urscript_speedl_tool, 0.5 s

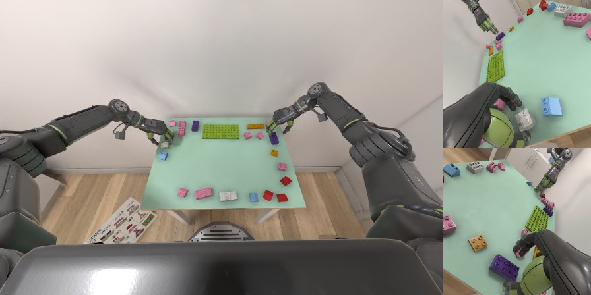R 268 538 465, 0 100 0, -100 0 -8, 54, tips 15 12 124, 24 81 125, 6 81 125, -10 40 66, -22 39 60. L -276 562 423, 1 100 0, -99 1 -15, 45, tips 15 -17 124, 24 -77 126, 6 -76 125, -10 -40 66, -22 -39 59. Base. Head -1 55. Camera 1347, 0 82 57, 100 0 0

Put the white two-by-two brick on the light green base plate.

speedl(in_tool([0.000, 0.000, 0.000, 0.00, 0.00, 0.00]), a=5) # right
rq_move(113) # right
set_thumb([0.000, 0.000, 0.000]) # right
set_index([0.000, 0.000, 0.000]) # right
set_middle([0.000, 0.000, 0.000]) # right
set_ring([0.000, 0.000, 0.000]) # right
set_little([0.000, 0.000, 0.000]) # right
speedl(in_tool([-0.001, 0.002, 0.021, 0.00, 0.00, 0.00]), a=5) # left
rq_move(180) # left
set_thumb([-0.002, -0.013, 0.000]) # left
set_index([0.000, 0.022, 0.000]) # left
set_middle([0.000, 0.019, 0.000]) # left
set_ring([0.000, 0.000, 0.000]) # left
set_little([0.000, 0.000, 0.000]) # left
set_base([0.000, 0.000, 0.000])
set_head([0.00, 0.00])
